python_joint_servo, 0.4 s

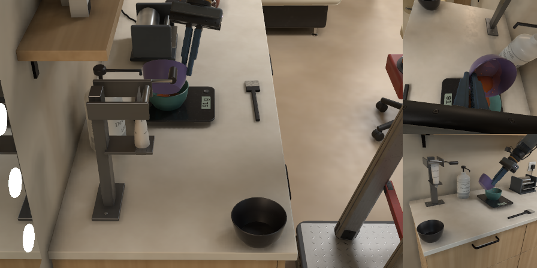R joints 10 27 100 47 58 60, 674 58 1030, 18 60 -78, 98 -16 11, 5. Torso joints 623. Camera 607 1444 1853, 2 -80 -59, -100 -1 -1
arm.servo_j([0.179, 0.466, 1.742, 0.812, 1.020, 1.039])
arm.gripper.move(0.005)
torso.move(0.623)

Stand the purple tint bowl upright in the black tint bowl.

arm.servo_j([-0.011, 0.367, 1.788, 0.468, 0.846, 1.384])
arm.gripper.move(0.000)
